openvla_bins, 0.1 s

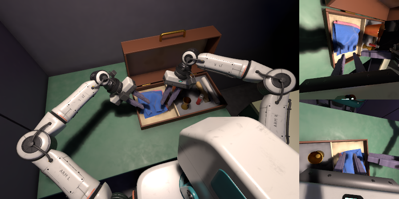R 84 14 770, -32 73 61, -94 -16 -30, 29. L -26 22 762, 66 41 63, 70 -64 -32, 32. Base. Camera 1584, -1 -53 -85

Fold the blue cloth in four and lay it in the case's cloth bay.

128 128 127 128 128 128 58 128 127 127 128 128 128 64 128 128 128
